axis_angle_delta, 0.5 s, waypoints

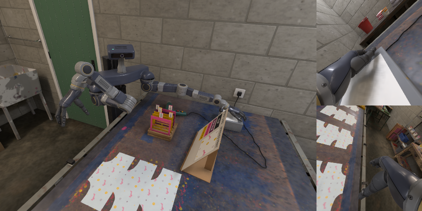R 388 -440 343, 14 6 -99, 12 -99 -5, 96, tips 15 -12 123, 21 106 124, 4 106 125, -13 107 122, -28 104 102. L 724 647 60, 29 26 -92, -81 -44 -38, 11, tips 69 -88 86, 29 -110 120, 5 -117 127, -19 -110 121, -41 -93 104. Base. Camera 1091 -543 790, -64 57 -51, 64 77 5

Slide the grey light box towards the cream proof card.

right position: 0.0 0.0 0.0; rotation: 0.99 0.11 0.04 0.1; thumb: 0.0 0.0 0.0
left position: 0.0 0.0 0.0; gripper: 0.0; thumb: 0.0 0.0 0.0; index: -0.3 2.3 0.3; middle: 0.0 2.6 0.4; ring: 0.3 2.4 0.3; little: 0.2 0.9 0.2
base: 0.0 0.0 0.0
